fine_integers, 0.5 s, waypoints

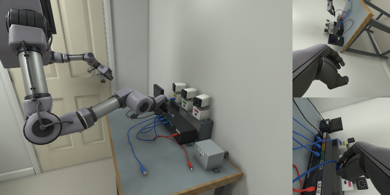R 530 -368 151, 68 -21 -71, 55 78 30, 0, tips 14 38 124, 22 60 127, 5 43 121, -12 43 56, -28 40 50. L 488 424 152, 58 0 -81, -19 97 -13, 29, tips 15 -25 124, 22 -69 125, 5 -69 125, -11 -40 66, -27 -38 59. Base. Camera 98 -920 514, 46 81 -37, 87 -49 0
53039,-36781,15119,8410,22016,675,0,1396,3772,12409,2153,5984,12685,500,4254,12115,-1181,4321,5580,-2773,4004,5043,48811,42400,15167,-2905,25040,-898,2944,1505,-2458,12414,2248,-6932,12514,500,-6874,12510,-1134,-4042,6586,-2704,-3760,5937,0,0,0

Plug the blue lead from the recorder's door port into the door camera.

60381,-31000,15417,4652,21588,2148,0,2186,7377,10508,1957,3068,11330,500,3409,11505,-1172,4329,5582,-2747,3991,5067,48795,42397,15166,-2900,25050,-913,2932,1531,-2513,12439,2258,-6935,12513,500,-6853,12540,-1154,-4058,6527,-2733,-3772,5919,2,-7,0
